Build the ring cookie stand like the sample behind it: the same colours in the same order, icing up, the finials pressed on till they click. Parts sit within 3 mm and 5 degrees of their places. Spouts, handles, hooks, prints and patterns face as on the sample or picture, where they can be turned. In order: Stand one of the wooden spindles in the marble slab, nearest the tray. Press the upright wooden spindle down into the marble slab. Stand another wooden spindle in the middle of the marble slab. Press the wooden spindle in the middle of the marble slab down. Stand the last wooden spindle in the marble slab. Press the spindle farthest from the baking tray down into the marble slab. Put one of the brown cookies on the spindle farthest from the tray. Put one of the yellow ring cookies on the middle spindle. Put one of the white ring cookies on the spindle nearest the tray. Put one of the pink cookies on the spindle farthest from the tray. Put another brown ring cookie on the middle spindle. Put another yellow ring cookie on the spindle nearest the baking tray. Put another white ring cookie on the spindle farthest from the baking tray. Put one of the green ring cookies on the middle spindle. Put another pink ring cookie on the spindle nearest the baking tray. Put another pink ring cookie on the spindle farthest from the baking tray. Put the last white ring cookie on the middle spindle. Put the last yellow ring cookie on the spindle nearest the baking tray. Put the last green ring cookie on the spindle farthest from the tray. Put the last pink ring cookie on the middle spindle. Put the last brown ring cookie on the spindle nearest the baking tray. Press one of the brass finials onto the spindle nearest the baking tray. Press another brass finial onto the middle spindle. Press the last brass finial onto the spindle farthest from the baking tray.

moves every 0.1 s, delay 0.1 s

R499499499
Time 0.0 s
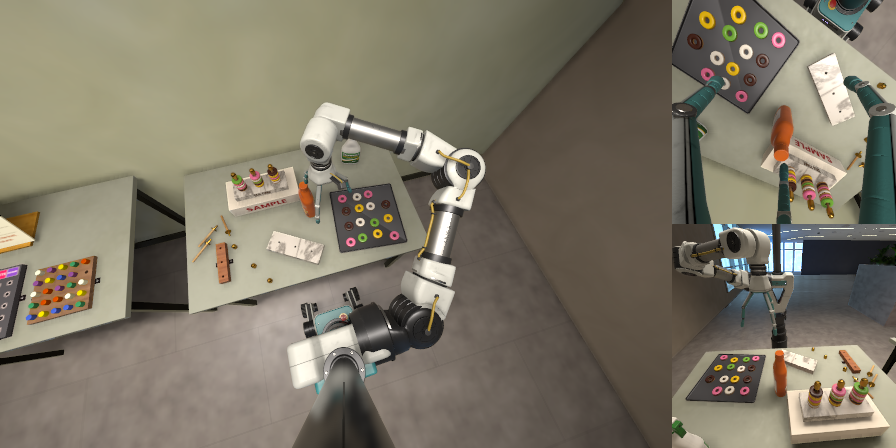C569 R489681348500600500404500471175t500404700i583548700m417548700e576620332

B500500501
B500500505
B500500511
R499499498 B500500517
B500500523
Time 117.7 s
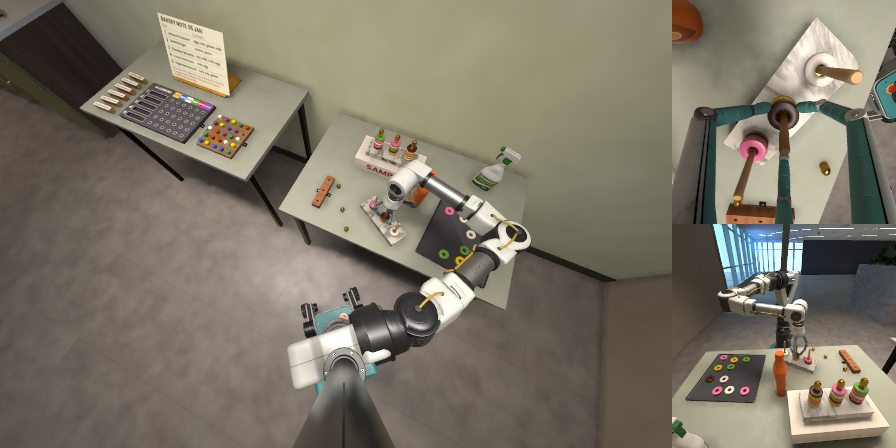C569 R557743355500600500425500433039t500473699i522513699m478513699e626663300

hold
Rt500506498i493495498m506495498
R499498499t500502500i498498500m502498500
Rt500499500i501500500m500501500
Rt500499500i501501500m499501500
Rt500498500i502501500m498501500
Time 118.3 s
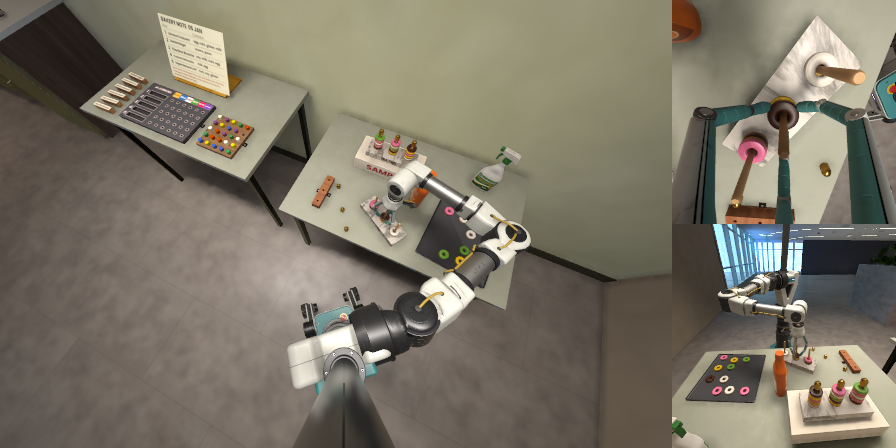C569 R556743355500600500425500433041t500472699i523513700m477513699e626663300

Rt500498500i502501500m498501500
R500498499t500495500i505503500m495503500
R500494499t500495500i506504500m494503500
R500481499t500496500
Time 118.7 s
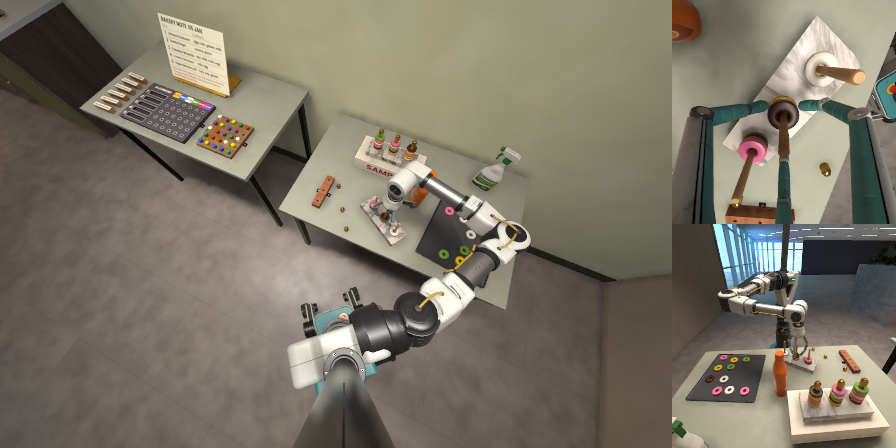C569 R556743355500600500425500433051t500468699i527516700m473516699e626663300

R499464499
R499446499
R500435498
R507434494500501500500
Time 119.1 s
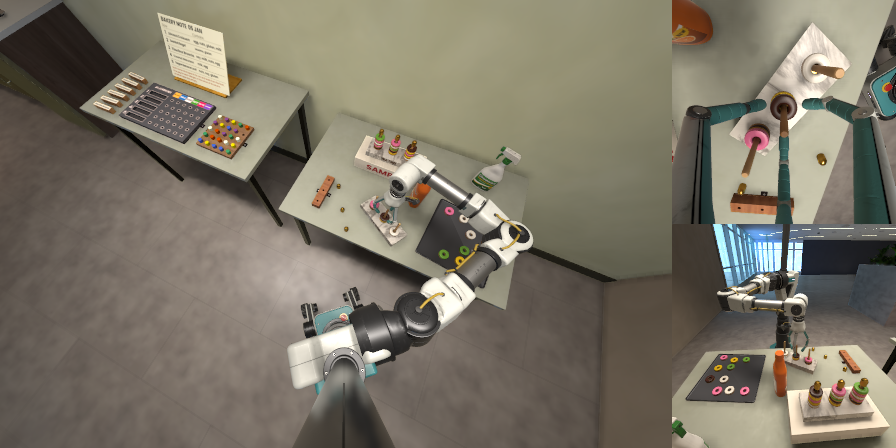C569 R556733355500600500425500433057t500465699i531518700m470517699e626661300

R516442489500502500500
R531461480500504500500t500499500
R545479471500505499500
R556494465500507499500
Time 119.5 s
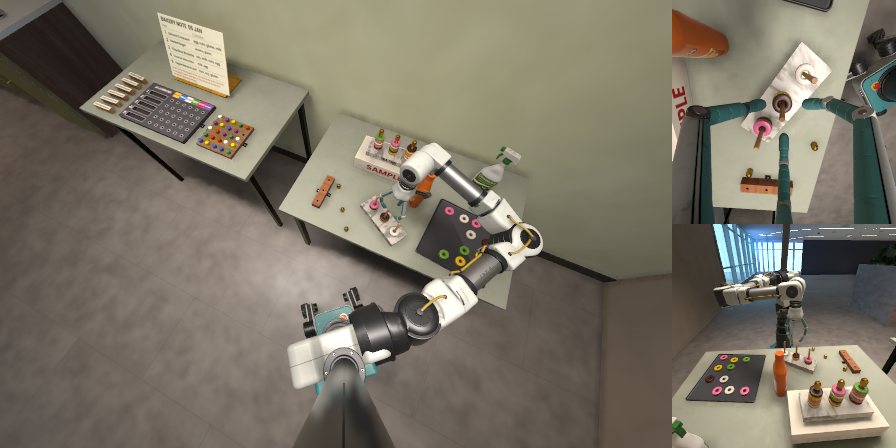C569 R562717352500600500424500435058t500465699i531518700m470517699e629657297

R562503461500507500500
R564510460500508500500
R564516460499508500500
R563520460499508500500
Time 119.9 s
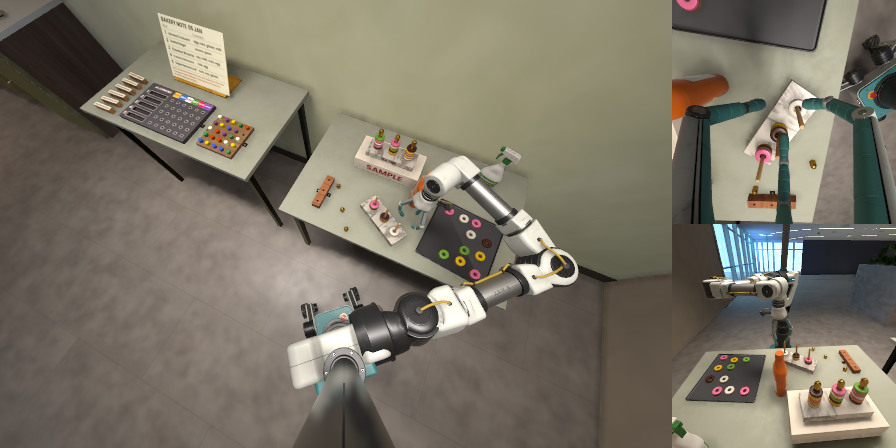C569 R580718341500600501419500441058t500464699i531518700m470517699e638651277

R563524461500507500500e511476427
R562526461500507500500e507480430
R562527461500507500500
R562528461500508500500
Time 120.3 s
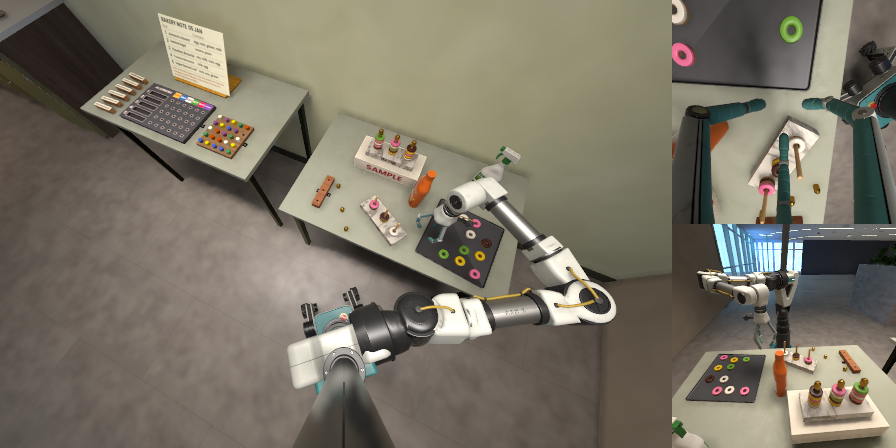C569 R599725330500600500415500447058t500464699i531518700m470517699e642643255

R562528461500508499500
R562527461500508499500
R562527461500507499500e494491455
R562527462500507500500e494496460
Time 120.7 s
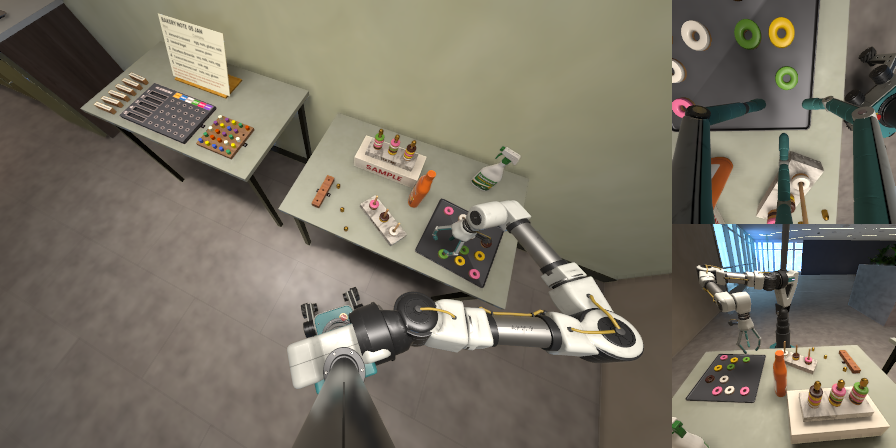C568 R618734319500600500411500455058t500464699i531518700m470517699e642638238

R560528463500507500500e494499466
R552531468500506500500e496502476
R541532474500505499500e498504486
R526531483
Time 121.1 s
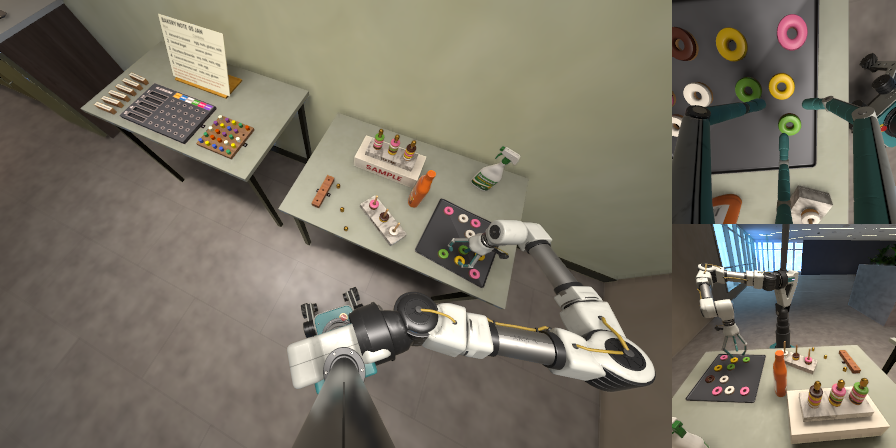C568 R636744309499600500408499461058t500464699i531518700m470517699e640637227

R514526490
R505518496
hold
R499503499
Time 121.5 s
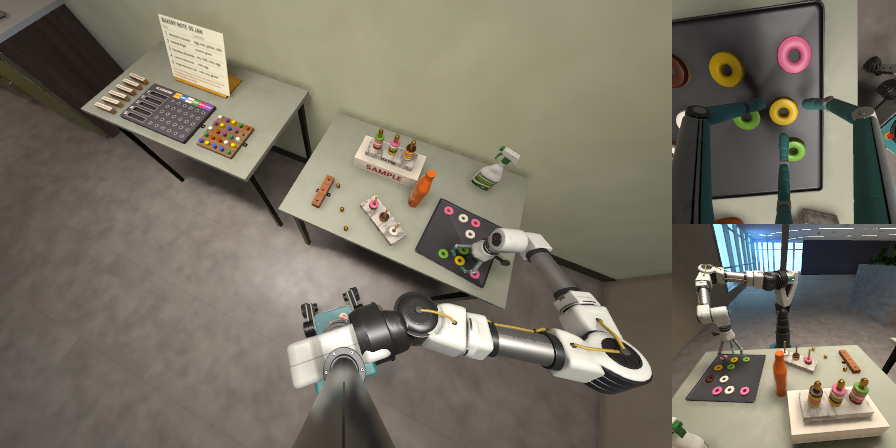C568 R641751306500600500407500463058t500464699i531518700m470517699e639638225

hold
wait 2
R499504499t500502500i498498500m502499500
R499508500t500504500i496497500m504498500
R499510500t500504500i496497500
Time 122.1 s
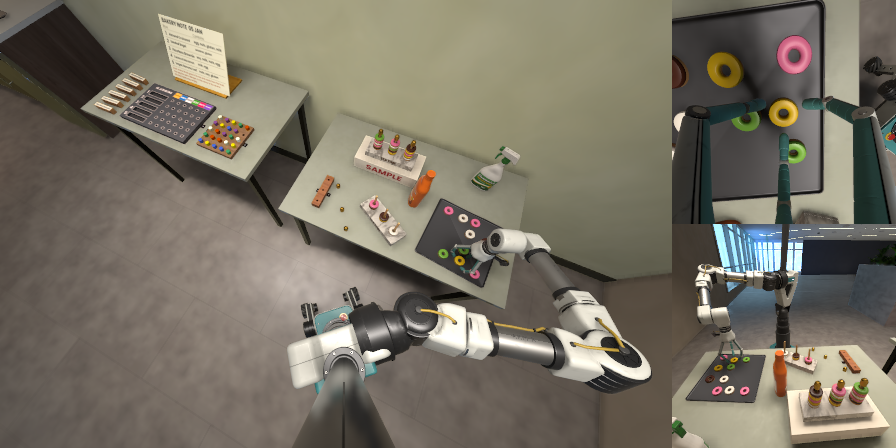C568 R641753306500600500407500463057t500465699i530518700m470517699e640638226

R499508500t500504500i495498500m504498500
Rt500504500i495498500m504498500
Rt500504500i495498500m504498500
Rt500504500i496497500m504498500
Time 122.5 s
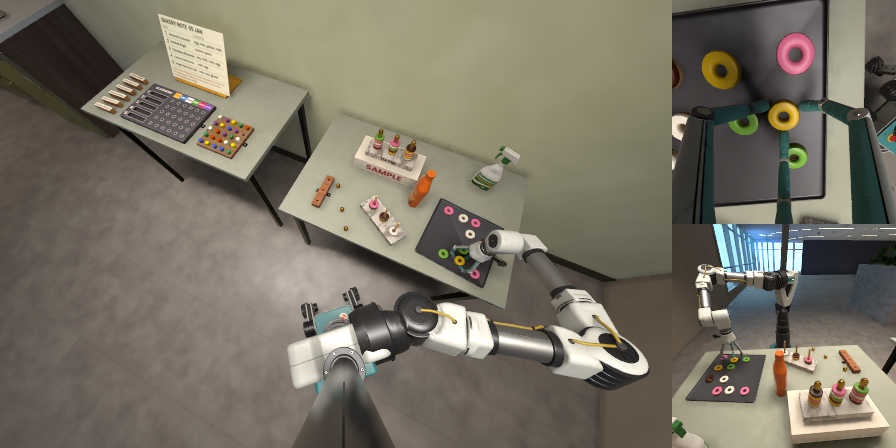C568 R641756306500600500407500463045t500470699i524514700m475515699e640639227

R499497500t500499500i500499500m504497500
R497486500t500503500i495497499m505497499
R494473502t500508498i489494497m509494497e498498493
R484462506500498500500t500510498
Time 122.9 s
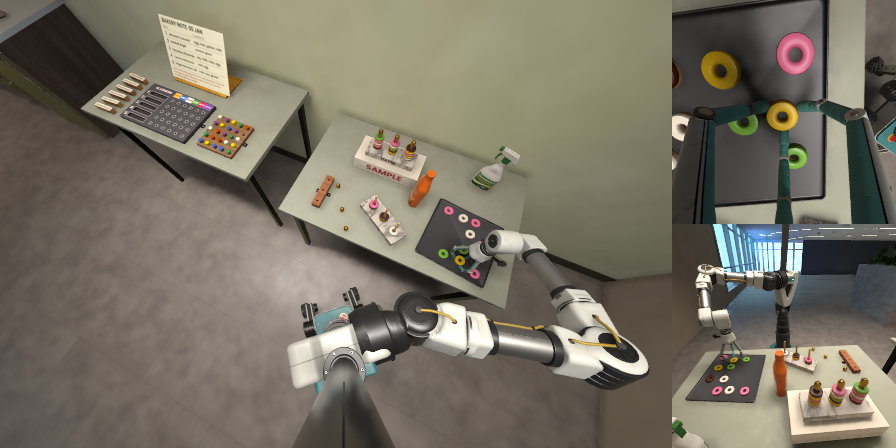C568 R641755306500600500407500463041t500471699i523513700m478513700e640639227

R472457512500497500500
R459460518500494500500t500508498
R448464523500493500500i491493497m509494497
R442468525500492500500e505502527
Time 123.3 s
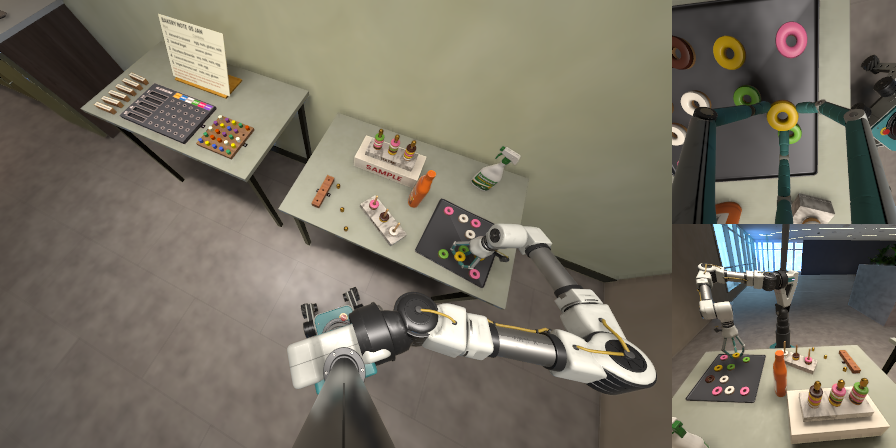C568 R634744309500600500408500460039t500473699i521513700m478513699e639636226

R439470526500492500500e506506532
R438470527500492500500e507511536
R437470527500492500500
R437470527500492501500
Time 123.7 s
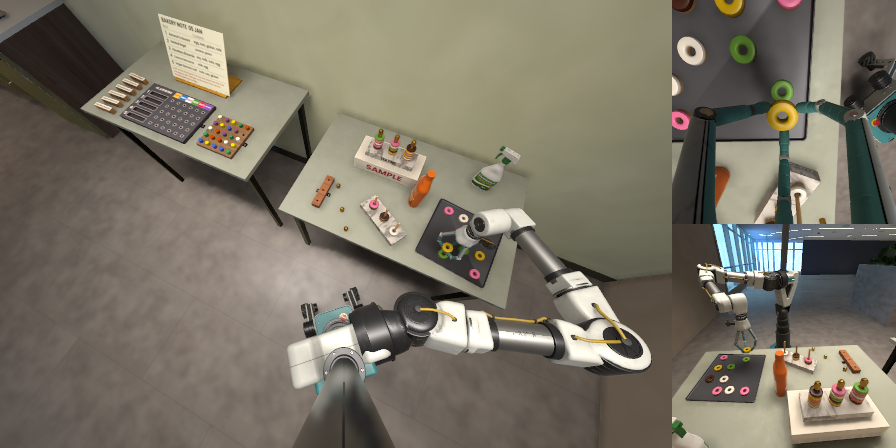C568 R617734317501600500412501453039t500473699i521513700m478513699e641637234

R437470527500491501500
R437471527500491501500
R437471526500491500500
R437473527500492500500m508494498
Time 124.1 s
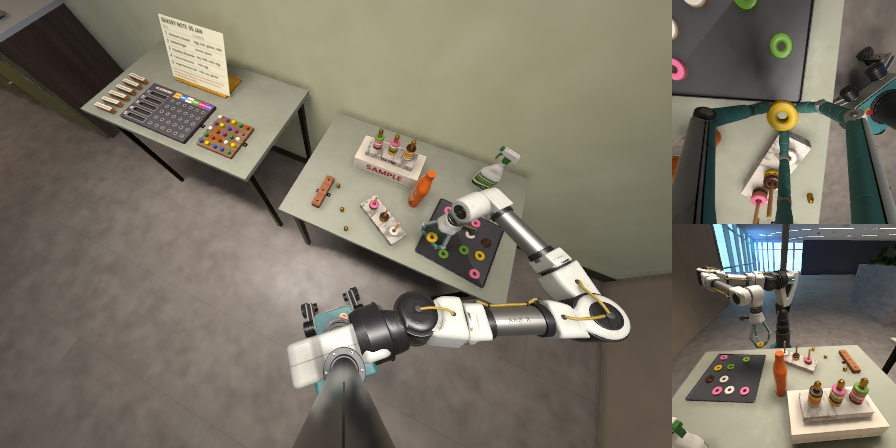C568 R598726325500600500416500445039t500473699i521513700m478513699e642641249

R437477526500492500500
R439484526500492500500
R442492524500492500500
R453499519500494500500
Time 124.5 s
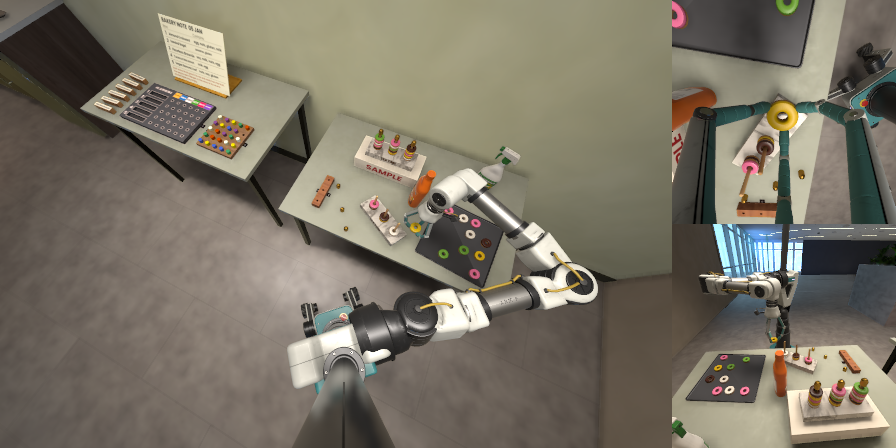C569 R580719334500600500422500438039t500473699i521513700m478513699e640648269

R466504513
R480505507501498501500m508493497
hold
hold
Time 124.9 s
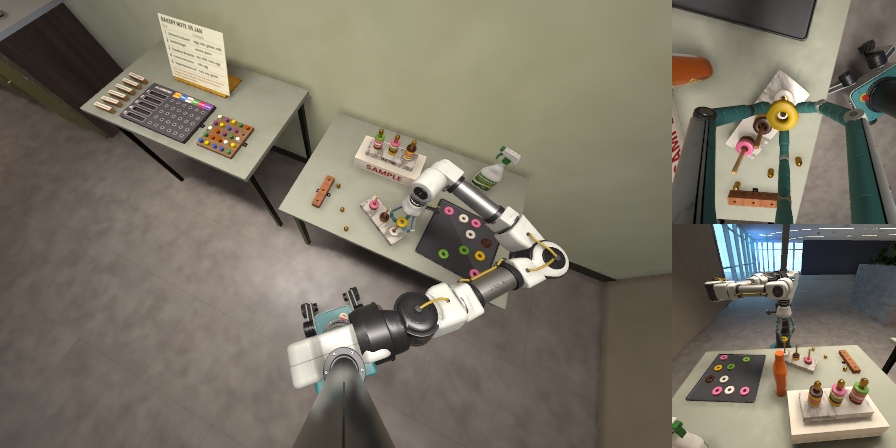C569 R568719339500600500425500434039t500473699i521513700m478513699e636653283

hold
hold
hold
R500500498
R500503498
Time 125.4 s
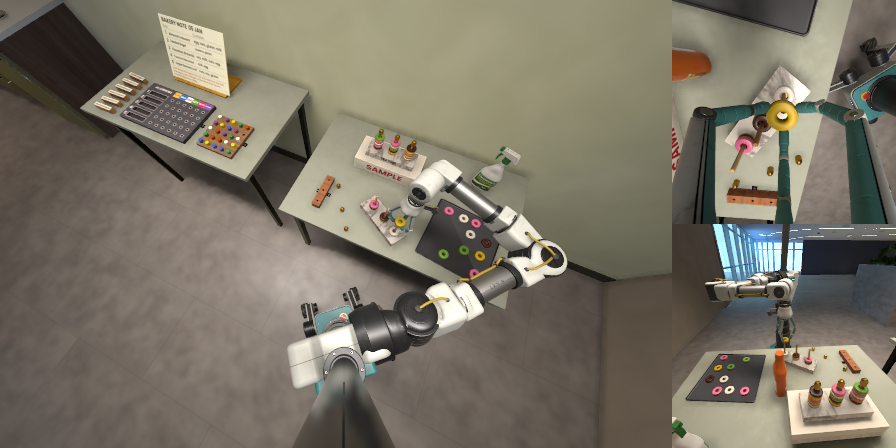C569 R567720339500600500425500434039t500472699i521512699m478513699e636653283

R500513498
R500524498
R500537498
R500546498
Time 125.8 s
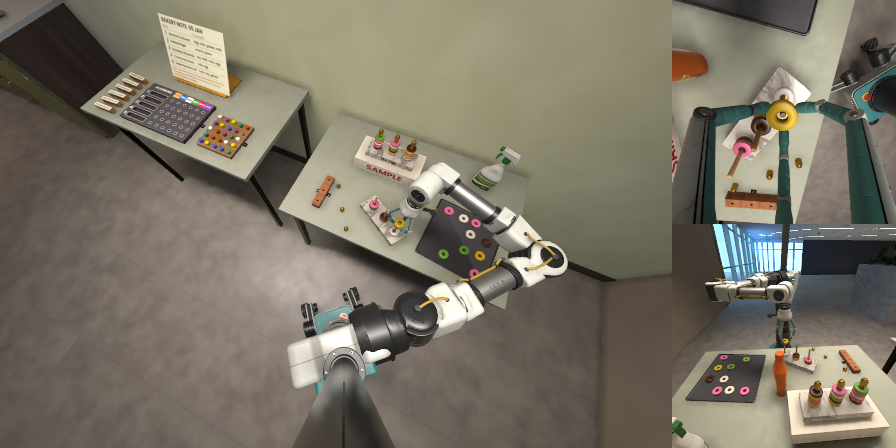C569 R567723339500600500425500434039t500472699i521512699m478513699e636653283

R500547498i492492497m507493498
R500544499
R500534499
R499524499
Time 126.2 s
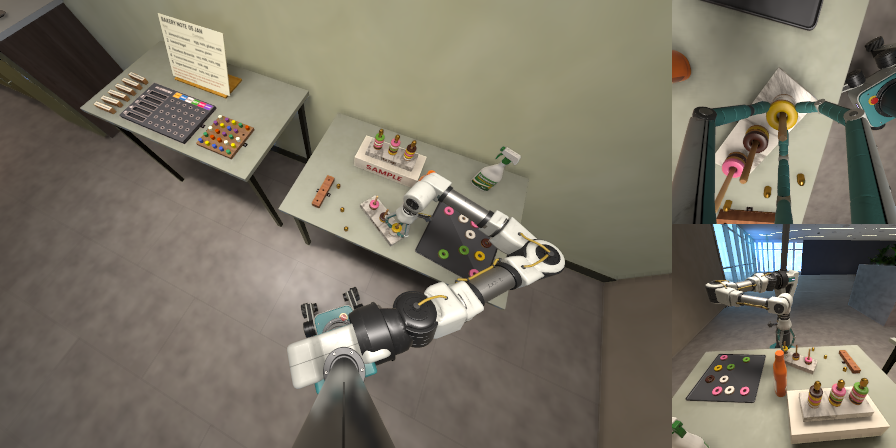C569 R567739339500600500425500434039t500472699i521512699m478512699e636655283

R499513499
hold
hold
hold
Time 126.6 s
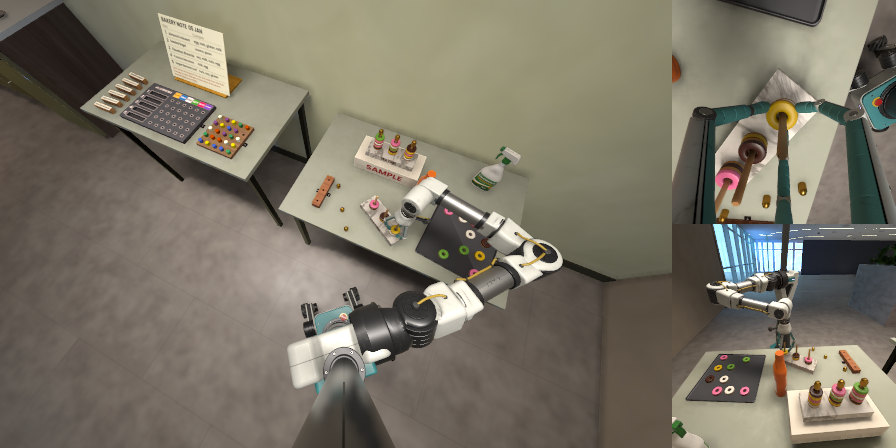C569 R567744339500600500425500434039t500472699i521512699m478512699e636656284

Rt500506499i494495498m506495499
R499498499t500502500i498498500m502499500
Rt500499500i501500500m499500500
Rt500499500i501501500m499501500
Rt500498500i502501500m498501500
R499498499t500498500i502501500m498501500
R499497499t500495500i506503500m494503500
R499494499i507504500m494504500
R499480499
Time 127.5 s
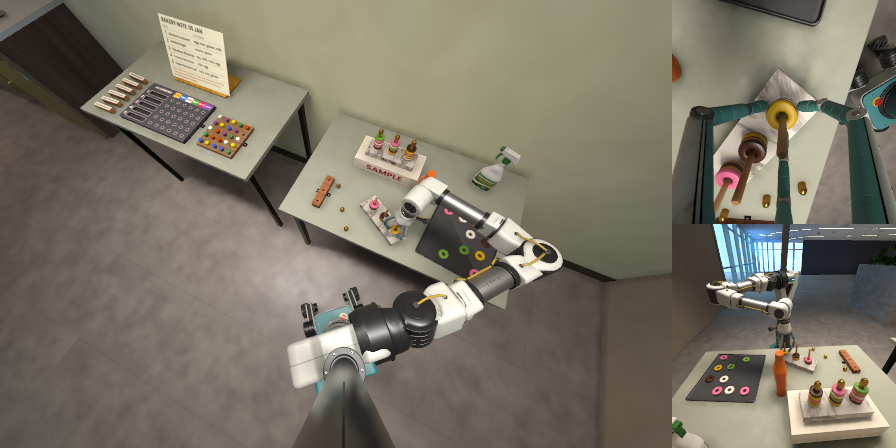C569 R567743339500600500425500434048t500468699i525514700m474514700e636656284

R499463499
R499444499i501501500
R501433499
R509435500500501499500
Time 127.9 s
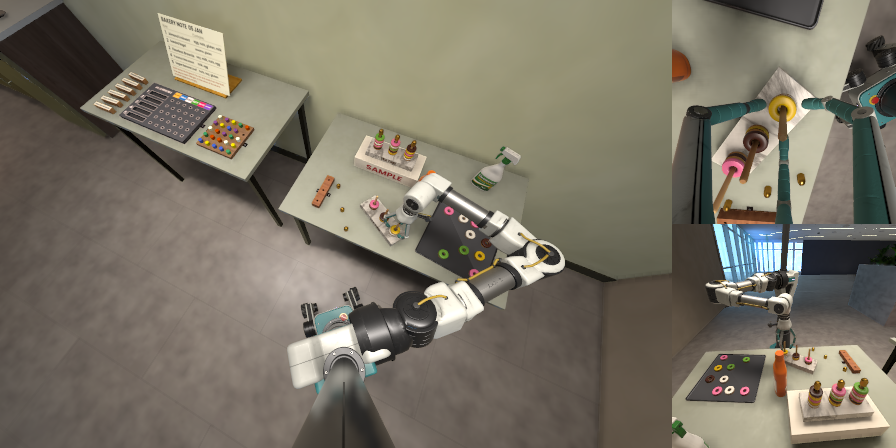C569 R567735339500600500425500434057t500465699i531517700m469517700e636655283

R520446502499503499500
R538468506499506499500
R554489511500509500500e512489468
R565507513500511500500
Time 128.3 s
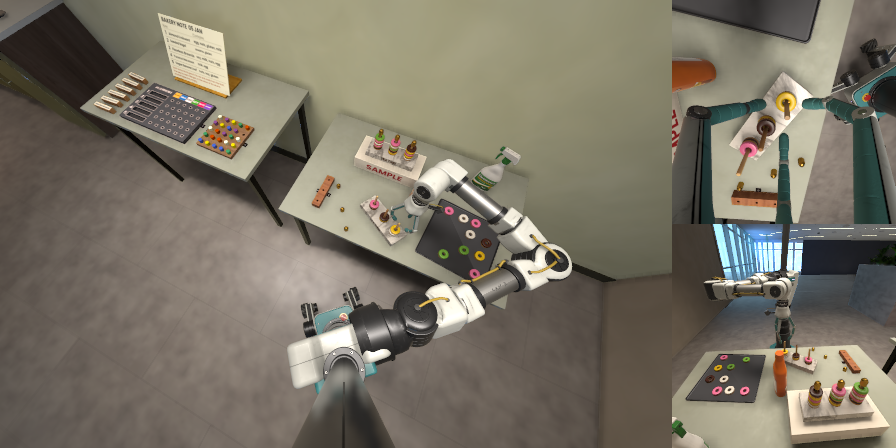C569 R572718340500600500424500435058t500465699i531518700m469517700e637652280

R571517515500512500500
R574523514500513500500
R575525515500513500500
R575526515501513499500
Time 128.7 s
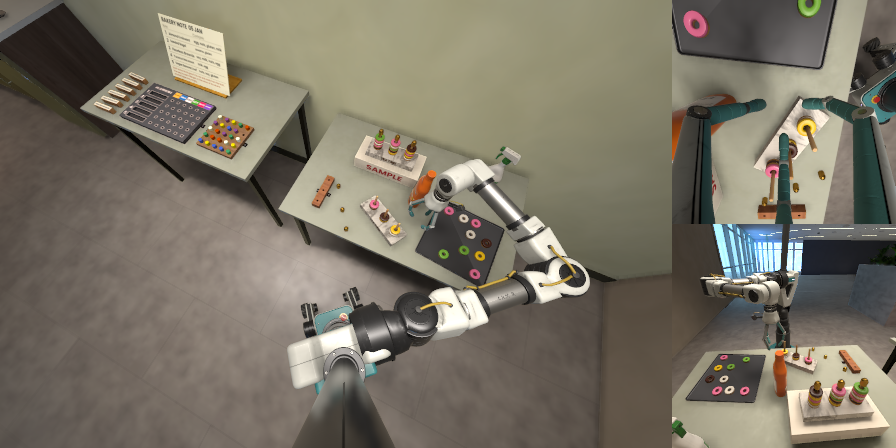C569 R592721344500600499417499445058t500465699i531518700m469517700e640648269

R574525515501513499500
R574526515501513499500
R574525515501512499500
R575526514501512499500
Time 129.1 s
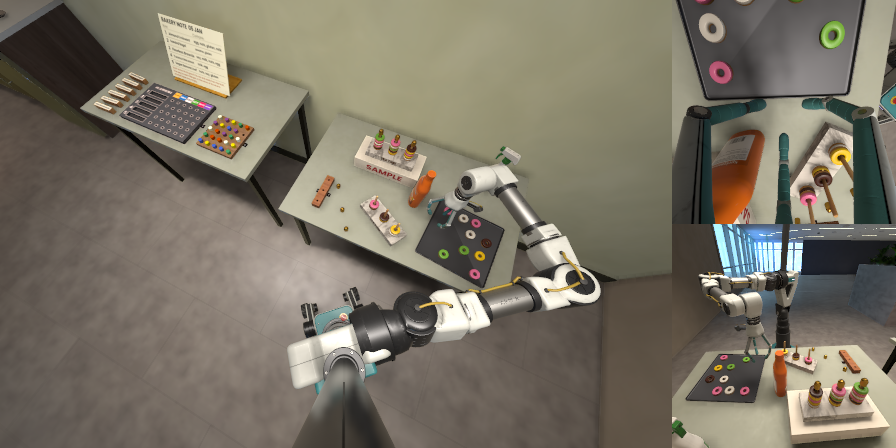C569 R615730349499600499410499457058t500465699i531518700m469517700e641646265

R575525514501512499500e499509508
R574526514501513499500
R571526515501512499500
R562528512500511499500
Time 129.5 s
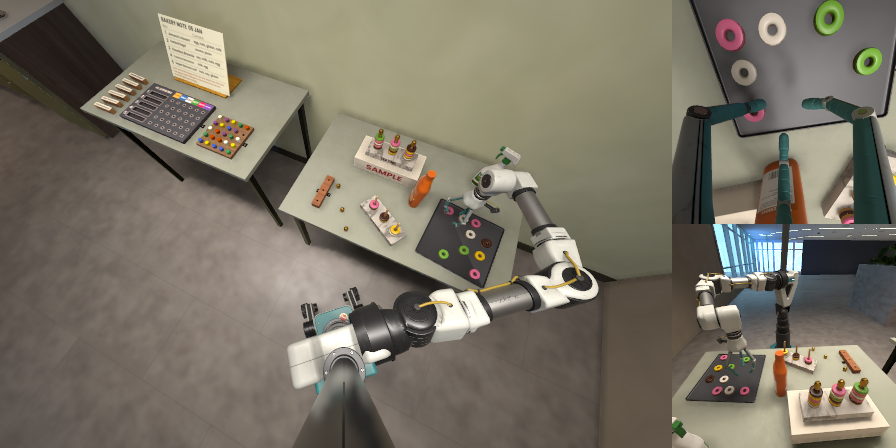C569 R637738354499600500405499469058t500465699i531518700m469517700e641647266

R550530510501509499500
R532530505
R517526502
R507518500
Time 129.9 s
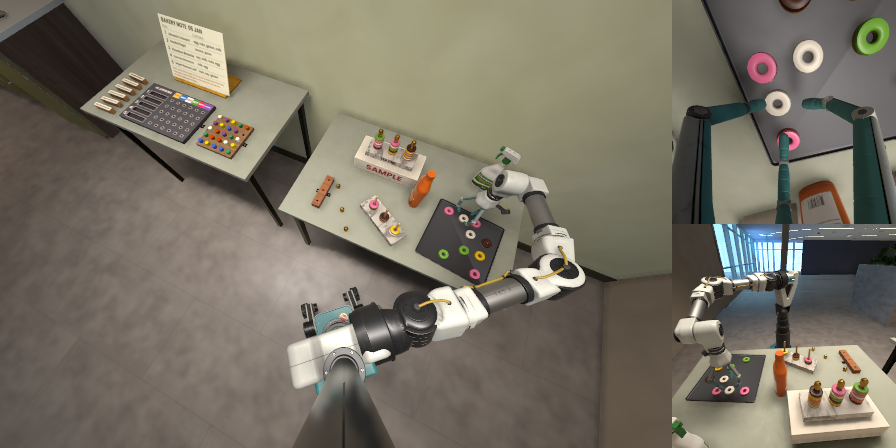C569 R654747358499600500402499479058t500465699i531518700m469517700e639651272

hold
hold
hold
hold
